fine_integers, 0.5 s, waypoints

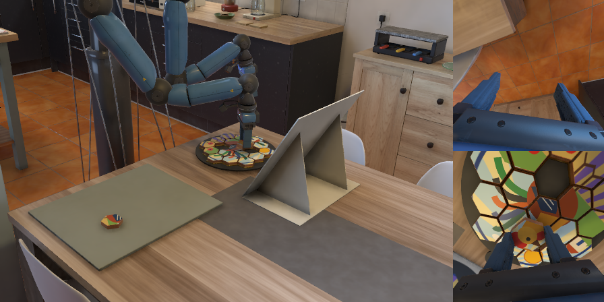R 493 93 808, 0 0 -100, -71 70 0, 53. L 276 466 864, 14 18 -97, -79 62 0, 94. Base. Camera 1376 -1329 1568, -51 75 -43, 82 57 3
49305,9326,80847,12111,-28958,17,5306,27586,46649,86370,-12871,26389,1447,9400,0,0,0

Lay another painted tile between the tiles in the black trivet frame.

50336,12101,80163,13634,-28333,-85,4322,27573,46620,86386,-12870,26388,1439,9400,-11,-1,-1
